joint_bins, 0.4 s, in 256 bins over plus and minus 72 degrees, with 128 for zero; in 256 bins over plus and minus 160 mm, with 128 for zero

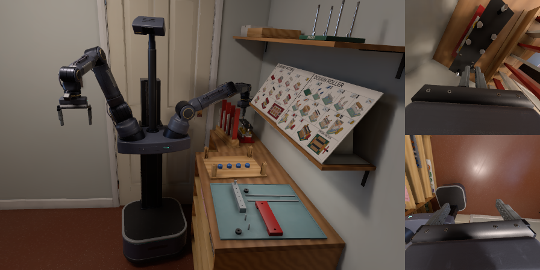R joints -11 1 -29 93 -19 81 -16, 362 -398 350, 0 0 -100, 0 -100 0, 110. L joints 96 47 -54 46 51 84 -112, -175 747 186, 0 2 -100, 34 -94 -2, 12. Torso joints 575. Base. Camera 1605 -179 772, -88 29 -37, 29 95 7

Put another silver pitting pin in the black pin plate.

128 128 128 128 128 128 128 255 128 129 128 129 128 127 128 25 128 128 128 128
